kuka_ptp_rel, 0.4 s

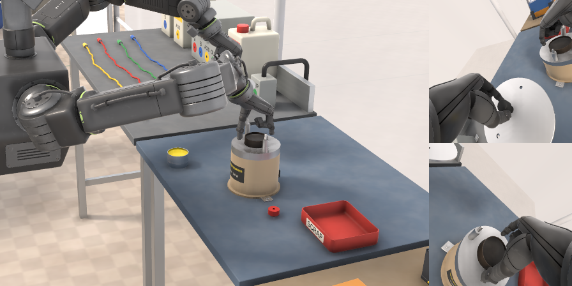R joints 112 33 -112 102 69 -64 76, 581 -99 145, 0 0 -100, 100 0 0, 50, tips 13 -3 104, 13 81 105, 6 37 62, -8 34 55, -18 33 50. L joints 122 38 -117 90 102 -49 21, 603 131 217, 0 0 -100, -87 50 0, 8, tips 13 -25 104, 13 -53 105, 6 -38 53, -9 -36 47, -18 -35 43. Torso joints 679. Base. Camera -124 -1529 836, 35 84 -41, 93 -37 2

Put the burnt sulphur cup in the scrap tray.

R: PTP_REL {A1 -0.04, A2 -0.07, A3 -0.02, A4 0.07, A5 -0.09, A6 -0.03, A7 0.17}
R: GRIP(49.5)
L: PTP_REL {A1 0.13, A2 0.06, A3 -0.21, A4 -0.11, A5 0.27, A6 0.09, A7 -0.31}
L: GRIP(0.0)
